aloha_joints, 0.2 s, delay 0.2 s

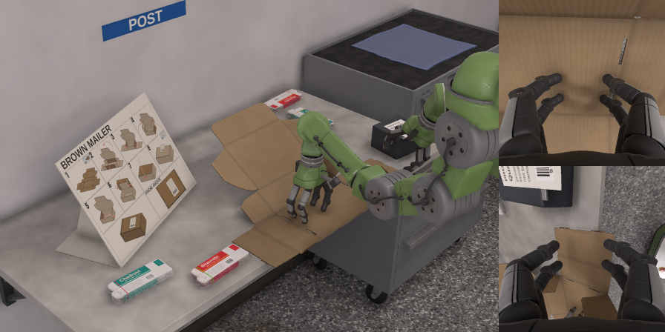R joints 13 -24 50 89 153 106 -45, 516 -270 68, 46 1 -89, -89 0 -46, 66, tips 18 -41 146, 18 41 146, -18 41 146, -18 -41 146. L joints -15 17 32 54 135 127 59, 571 68 18, 1 0 -100, 0 100 0, 60, tips 19 38 147, 18 -38 146, -18 -38 147, -18 38 147. Torso joints 749. Base. Camera -488 1392 1161, 60 -62 -51, -72 -70 0
[-0.256, 0.290, 0.558, 0.937, 2.357, 2.216, 1.038, 0.48, 0.019, 0.038, 0.147, 0.018, -0.038, 0.146, -0.018, -0.038, 0.147, -0.018, 0.038, 0.147, 0.226, -0.426, 0.871, 1.557, 2.663, 1.855, -0.793, 0.52, 0.018, -0.041, 0.146, 0.018, 0.041, 0.146, -0.018, 0.041, 0.146, -0.018, -0.041, 0.146, 0.749, 0.000, 0.000, 0.000]

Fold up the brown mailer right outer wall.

[-0.254, 0.296, 0.540, 0.929, 2.369, 2.199, 1.048, 0.49, 0.019, 0.038, 0.147, 0.018, -0.040, 0.147, -0.018, -0.038, 0.147, -0.018, 0.040, 0.148, 0.287, -0.412, 0.743, 1.520, 2.781, 1.649, -0.776, 0.52, 0.018, -0.041, 0.146, 0.018, 0.041, 0.146, -0.018, 0.040, 0.146, -0.018, -0.041, 0.146, 0.748, 0.000, 0.000, 0.000]
